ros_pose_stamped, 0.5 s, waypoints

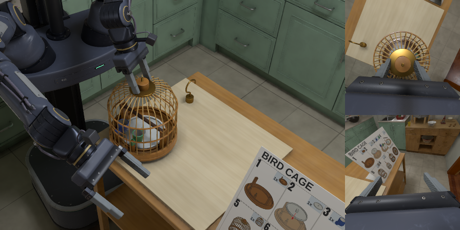R 827 -189 314, 75 43 -50, 50 -87 0, 110. L 468 59 252, 30 17 -94, 48 -88 0, 60. Base. Camera 1328 -454 1115, -57 42 -71, 57 82 3
right_pose: {position: {x: 0.8274, y: -0.1890, z: 0.3139}, orientation: {x: -0.836, y: -0.223, z: -0.485, w: 0.127}}
right_gripper: {position: 0.1100}
left_pose: {position: {x: 0.4678, y: 0.0587, z: 0.2520}, orientation: {x: -0.954, y: -0.245, z: -0.168, w: 0.044}}
left_gripper: {position: 0.0599}
base: {forward: 0.0000, left: 0.0000, turn_left: 0.000}

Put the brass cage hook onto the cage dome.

right_pose: {position: {x: 0.8276, y: -0.1884, z: 0.3139}, orientation: {x: -0.838, y: -0.222, z: -0.483, w: 0.126}}
left_pose: {position: {x: 0.4528, y: 0.0685, z: 0.3030}, orientation: {x: -0.969, y: -0.185, z: -0.158, w: 0.032}}
base: {forward: 0.0007, left: -0.0005, turn_left: 0.000}
